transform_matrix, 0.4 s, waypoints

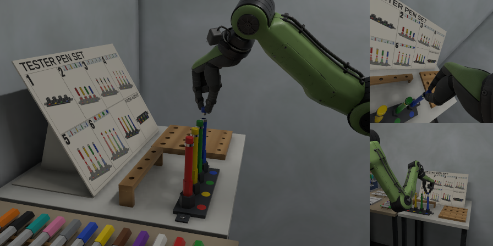R 462 -314 1018, 3 -3 -100, 78 -62 4, 3, tips 16 34 124, 16 58 126, 7 45 65, -11 43 57. Camera 269 366 1208, 31 -90 -31, -94 -34 3
matrix: 0.621 0.783 0.029 0.462 0.784 -0.620 -0.028 -0.314 -0.004 0.040 -0.999 1.018; gripper: 0.003; thumb: 0.016 0.034 0.124; index: 0.016 0.058 0.126; middle: 0.007 0.045 0.065; ring: -0.011 0.043 0.057

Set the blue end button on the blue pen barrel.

matrix: 0.608 0.793 0.029 0.463 0.794 -0.608 -0.026 -0.313 -0.002 0.039 -0.999 1.005; gripper: 0.000; thumb: 0.017 0.042 0.122; index: 0.017 0.049 0.123
